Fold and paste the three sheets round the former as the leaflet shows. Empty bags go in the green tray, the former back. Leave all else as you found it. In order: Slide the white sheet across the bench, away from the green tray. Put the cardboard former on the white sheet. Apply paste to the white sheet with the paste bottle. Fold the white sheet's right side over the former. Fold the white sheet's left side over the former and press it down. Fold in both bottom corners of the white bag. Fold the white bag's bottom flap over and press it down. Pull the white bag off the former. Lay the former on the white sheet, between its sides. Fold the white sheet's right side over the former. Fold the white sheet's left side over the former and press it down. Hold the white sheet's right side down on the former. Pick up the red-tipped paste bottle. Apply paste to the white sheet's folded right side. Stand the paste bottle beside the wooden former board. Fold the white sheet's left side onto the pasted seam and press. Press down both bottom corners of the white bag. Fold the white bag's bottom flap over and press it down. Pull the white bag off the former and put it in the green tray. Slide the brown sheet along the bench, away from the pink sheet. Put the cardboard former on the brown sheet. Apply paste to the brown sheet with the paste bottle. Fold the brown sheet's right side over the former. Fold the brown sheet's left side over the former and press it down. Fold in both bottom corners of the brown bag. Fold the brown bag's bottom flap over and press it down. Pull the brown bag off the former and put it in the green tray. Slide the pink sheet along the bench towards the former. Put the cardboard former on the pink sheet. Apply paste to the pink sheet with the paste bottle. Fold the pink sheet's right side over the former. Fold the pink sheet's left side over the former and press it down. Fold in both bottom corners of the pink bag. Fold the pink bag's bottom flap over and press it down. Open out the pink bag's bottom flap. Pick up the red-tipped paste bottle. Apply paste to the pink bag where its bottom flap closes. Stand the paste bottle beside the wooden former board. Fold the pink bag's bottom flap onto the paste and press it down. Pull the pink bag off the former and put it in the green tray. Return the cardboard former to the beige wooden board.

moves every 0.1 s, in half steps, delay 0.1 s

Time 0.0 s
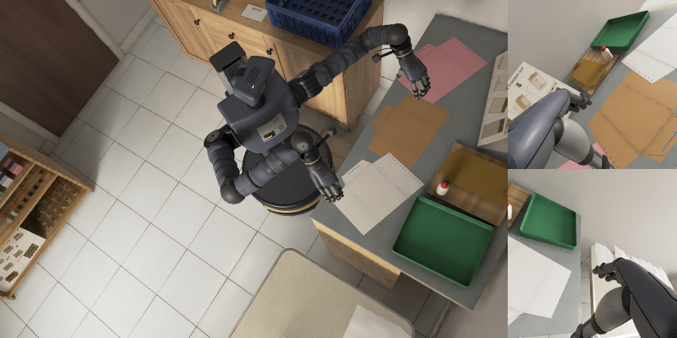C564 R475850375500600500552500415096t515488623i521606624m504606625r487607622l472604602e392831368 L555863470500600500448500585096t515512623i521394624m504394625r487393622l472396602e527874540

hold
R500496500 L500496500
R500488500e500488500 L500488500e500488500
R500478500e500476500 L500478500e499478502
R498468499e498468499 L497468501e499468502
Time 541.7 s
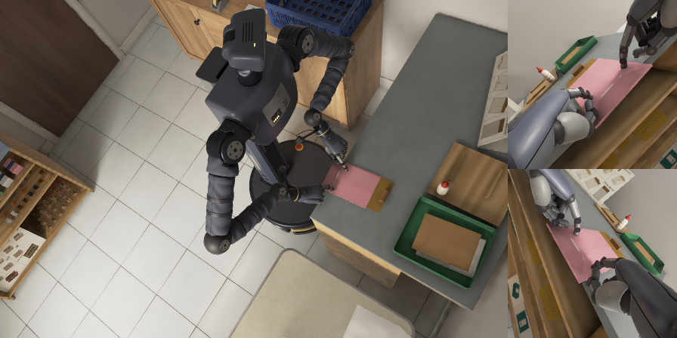C564 R459911383519598502598481508000t533578594i529609621m505540564r490538559l478537554e377835325 L482912423514597482437523574000t533422594i529389620m506460564r490463559l478462554e498858521

R499506497 L504490491i500513505e512498486
R508498502 L504476493i500512504e515496487
R516488504 L503464495i500508503e513496493
R513474502 L521460486502496501500i500496499e513498484
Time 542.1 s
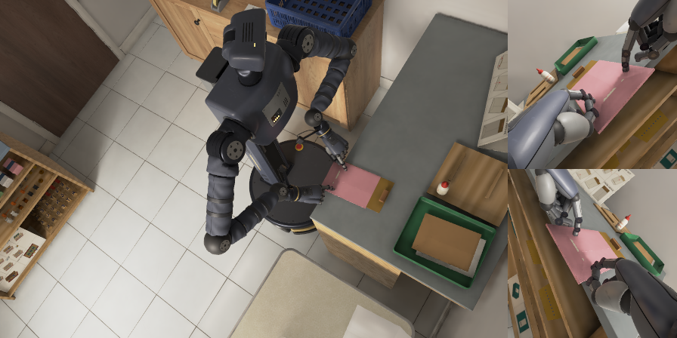C564 R460911384518598502598481508000t533578594i529607623m505540564r490538559l478537554e377835325 L483909421513598483437521575000t533422594i529400624m506460564r490463559l478462554e500858519

R504462504497500501500i500499500 L538462472502488501500i499491498e517502471
R493464519497504487500i500506498 L553458462504484502500i499491497
R484472537500508473500i500508497 L559456454503484504500i500493497
R478472554501512462500 L559458449503484504500
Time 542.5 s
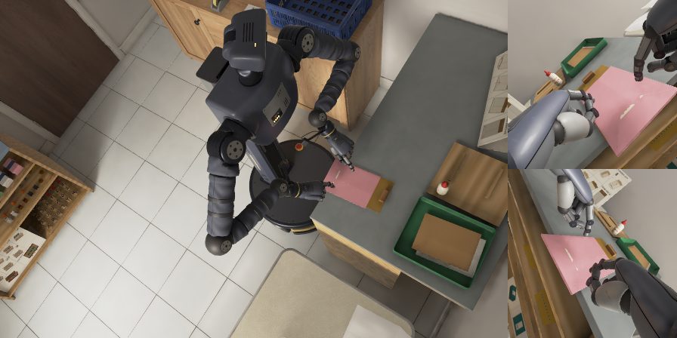C564 R461904386521598501597479507000t533578594i529603624m505540564r490538559l478537554e377835325 L490900416513598486432519570000t533422594i528394623m506460564r490463559l478462554e503858513

R475468563500512455500 L558464446505484503500
R476468566499512453500e464546554 L556476438504484504500i500499500e519502427
R476470566499512453500e477548555 L554488429504486506500e519498422
R479472559499512457500 L554494424504488506500
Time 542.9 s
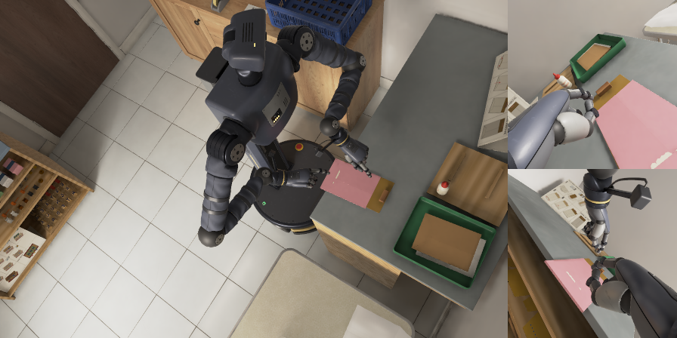C564 R457897398550587498587450499000t533578594i529610621m505540564r490538559l478537554e368844335 L503893404511599490423515562000t533422594i529390621m506460564r490463559l478462554e508859499

R482476549500510464500 L551494425504490504500
R489486530501506480500 L549492424504490504500
R496496512501502494500 L548492426504488506500
L545494433504490506500e506484429
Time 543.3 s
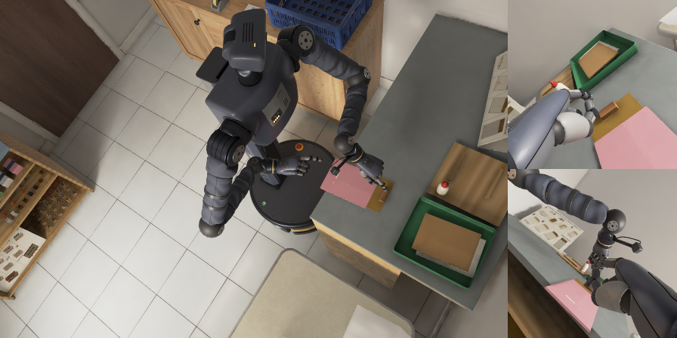C564 R454891408570571493571430493000t533578594i529610621m505540564r490538559l478537554e365852345 L516891385506600495417508555000t533422594i529390621m506460564r490463559l478462554e510857477

L539496445503492504500e506482443
L522498471e502490470
hold
L499498502
